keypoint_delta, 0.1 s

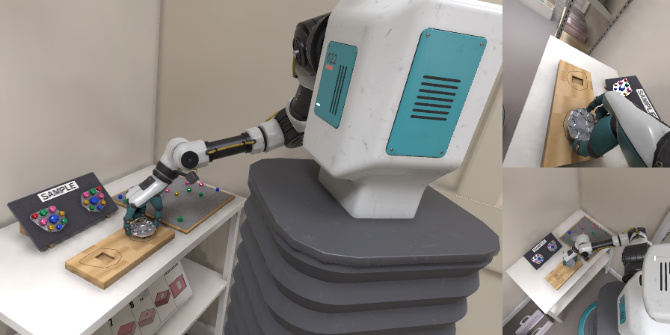R -210 551 822, 0 100 0, -79 0 -61, 40, tips 15 10 125, 15 85 126, 6 44 67, -10 42 59, -22 40 54. Base. Camera 591, 6 38 92, 99 -15 0

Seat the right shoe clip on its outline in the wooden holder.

R499504499489501491513501510t500505500i500496500m500500500r500500500l500500500 B500500500
